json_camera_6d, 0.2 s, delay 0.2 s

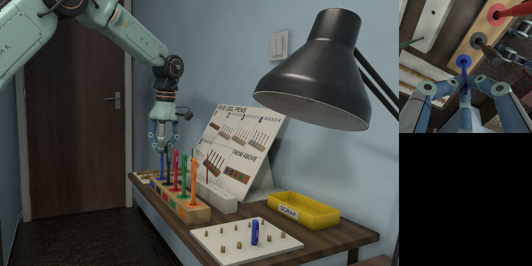R -116 50 941, -8 99 14, -87 0 -50, 4, tips 0 -10 146, 8 5 147, -9 5 146. Base. Camera 309, 2 -99 -13
{"arm": {"position": [-0.116, 0.050, 0.941], "rotation": [0.488, 0.158, -0.858, -0.869, -0.005, -0.495], "gripper": 0.004, "thumb": [0.000, -0.010, 0.146], "index": [0.008, 0.005, 0.147], "middle": [-0.009, 0.005, 0.146]}, "base": [0.000, 0.000, 0.000]}

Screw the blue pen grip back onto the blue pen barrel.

{"arm": {"position": [-0.116, 0.051, 0.941], "rotation": [-0.237, 0.143, -0.961, -0.969, -0.112, 0.222], "gripper": 0.000, "thumb": [-0.002, 0.001, 0.140], "index": [-0.003, -0.003, 0.140], "middle": [0.005, -0.005, 0.136]}, "base": [0.000, 0.000, 0.000]}
